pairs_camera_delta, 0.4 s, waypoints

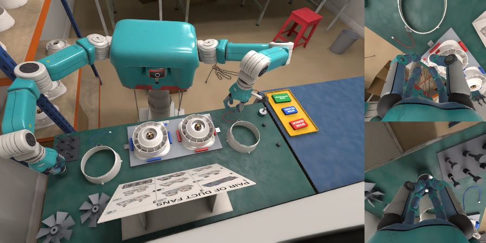R -480 177 686, -5 54 84, 79 -49 37, 2, tips 0 -6 124, 9 0 124, 0 9 124, -6 0 123. L 214 -64 748, -7 54 84, 19 83 -52, 27, tips 0 20 123, 20 0 123, 0 -20 123, -21 0 123. Base. Camera 764, 6 -54 -84

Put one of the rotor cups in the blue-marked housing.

R: position x=+73 y=-50 z=-22 rotation rx=+0.2 ry=-0.3 rz=+0.1 grip=-2 thumb thumb_x=+0 thumb_y=+18 thumb_z=-12 index index_x=-28 index_y=+0 index_z=-20 middle middle_x=+1 middle_y=-27 middle_z=-18 ring ring_x=+22 ring_y=+0 ring_z=-17 | L: position x=+1 y=+0 z=+1 rotation rx=-0.8 ry=-0.1 rz=+0.0 grip=+1 thumb thumb_x=+0 thumb_y=+1 thumb_z=+0 index index_x=+1 index_y=+0 index_z=+0 middle middle_x=+0 middle_y=+0 middle_z=+0 ring ring_x=+0 ring_y=+0 ring_z=+0 | base forward=+0 left=+0 turn_left=+0.0
